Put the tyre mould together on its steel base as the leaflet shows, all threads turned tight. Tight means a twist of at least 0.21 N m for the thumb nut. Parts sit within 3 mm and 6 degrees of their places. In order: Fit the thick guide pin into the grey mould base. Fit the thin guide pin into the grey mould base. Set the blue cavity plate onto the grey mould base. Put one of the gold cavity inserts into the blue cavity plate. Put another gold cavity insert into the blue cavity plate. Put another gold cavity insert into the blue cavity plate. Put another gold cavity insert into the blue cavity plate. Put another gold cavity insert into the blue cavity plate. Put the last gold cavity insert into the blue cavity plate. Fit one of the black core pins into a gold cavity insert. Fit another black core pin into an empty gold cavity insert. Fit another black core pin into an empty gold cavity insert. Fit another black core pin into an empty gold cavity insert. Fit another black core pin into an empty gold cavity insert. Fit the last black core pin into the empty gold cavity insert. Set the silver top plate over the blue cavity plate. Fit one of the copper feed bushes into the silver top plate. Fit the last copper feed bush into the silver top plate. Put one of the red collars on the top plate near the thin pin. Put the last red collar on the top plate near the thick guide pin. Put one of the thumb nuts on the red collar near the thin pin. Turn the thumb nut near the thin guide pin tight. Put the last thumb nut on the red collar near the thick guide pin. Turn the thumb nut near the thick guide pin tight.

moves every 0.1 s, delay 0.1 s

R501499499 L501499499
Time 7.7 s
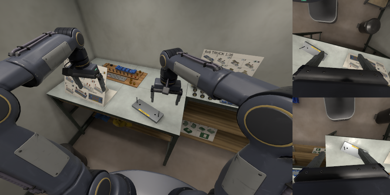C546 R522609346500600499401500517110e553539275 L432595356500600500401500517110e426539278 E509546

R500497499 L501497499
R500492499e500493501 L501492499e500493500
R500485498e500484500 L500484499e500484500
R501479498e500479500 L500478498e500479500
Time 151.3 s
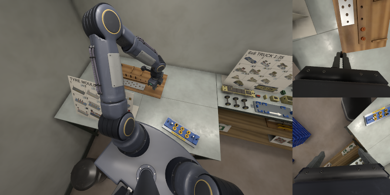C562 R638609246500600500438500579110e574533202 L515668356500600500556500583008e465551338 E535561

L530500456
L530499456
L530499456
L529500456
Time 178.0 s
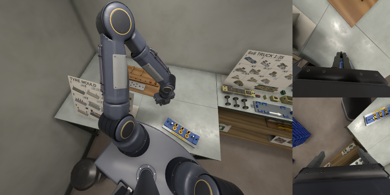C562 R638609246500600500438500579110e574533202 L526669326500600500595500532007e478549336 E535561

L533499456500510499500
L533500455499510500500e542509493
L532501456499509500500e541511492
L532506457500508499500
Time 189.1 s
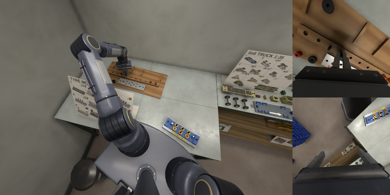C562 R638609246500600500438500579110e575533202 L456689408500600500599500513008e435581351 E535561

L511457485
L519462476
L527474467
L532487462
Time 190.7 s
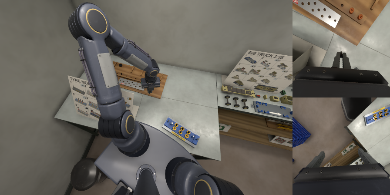C562 R638609246500600500438500579110e575533202 L507668349499600500599501510008e458550336 E535561

L535499459500501499500
L536499458
L535500458
L534500459
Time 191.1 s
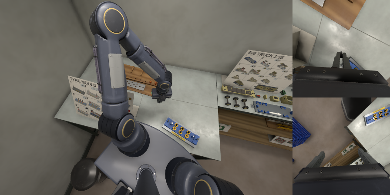C562 R638609246500600500438500579110e574533202 L522668331500600501600500509008e473550337 E535561

L535499458499501500500e541507498
L535499458e541508496
L535500458e543507491
L535500458e543507487
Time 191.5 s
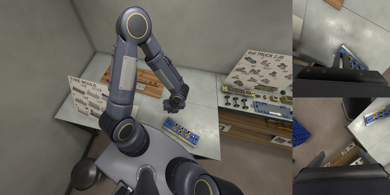C562 R638609246500600500438500579110e574533202 L538668313499600500600501508008e490552336 E535561

L534500459500501499500e541508484
L534501459e540509482
L532507461
L530515463
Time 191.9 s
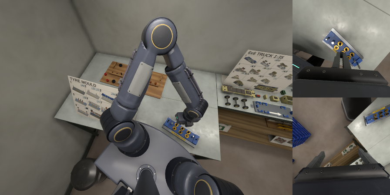C562 R638609246500600500438500579110e574533203 L553669295500600500600500507008e509556329 E535561

L522525473
L513533483
L505529493
L501520498
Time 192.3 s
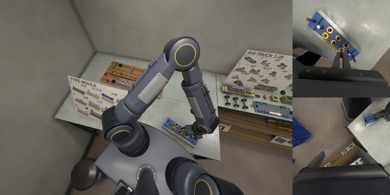C562 R638609246500600500438500579110e574533203 L563680282499600500600501507008e525564321 E535561

L499509500
hold
hold
hold
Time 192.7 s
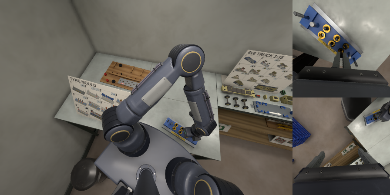C562 R637609246500600500438500579110e574533203 L564685282500600500600500507008e529567320 E535561

hold
L498500500
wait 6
L498500501
L498502501501500500500
L498503501
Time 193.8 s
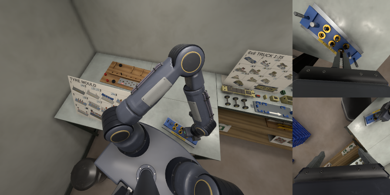C562 R638609246500600500438500579110e574533203 L563685282500600500600500507008e529567320 E535561

L499502500
L499502500
hold
L499502500
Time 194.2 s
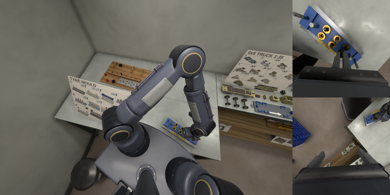C562 R638609246500600500438500579110e574533203 L563687282500600500600500507008e530568319 E535561

L499503500
L498504499
L498504500
L499503500
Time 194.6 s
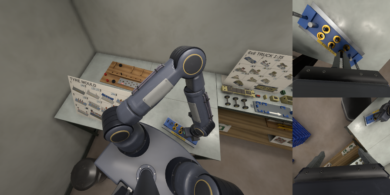C562 R638609246500600500438500579110e574533203 L563688282500600500600500507008e530569319 E535561

L499503500
L499503500
hold
hold
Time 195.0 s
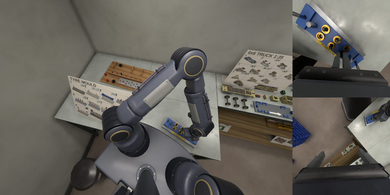C562 R638609246500600500438500579110e574533203 L563690282500600500600500507008e531569319 E535561

L499499500
hold
hold
hold
L499500500500500500516
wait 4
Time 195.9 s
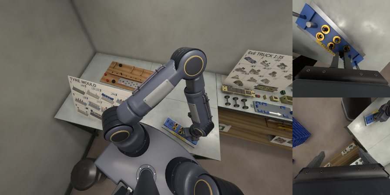C562 R638609246500600500438500579110e574533203 L563690282500600500600500507022e531570319 E535561

hold
L499496499
L499490499
L497482501
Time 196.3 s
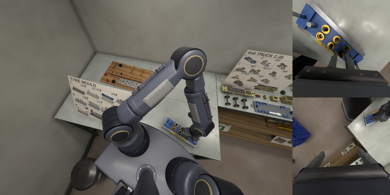C562 R637609246500600500438500579110e574533203 L563689282500600500600500507024e531569319 E535561

L494471505
L488466512
L478472522
L469482531
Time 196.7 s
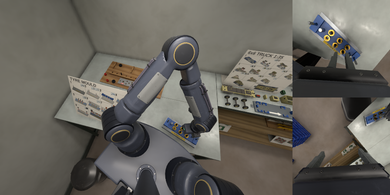C562 R637609246500600500438500579110e574533203 L560677286500600500600500507024e523562322 E535561

L464491537500499500500
L463497539
L463499540500499500500
L462499540
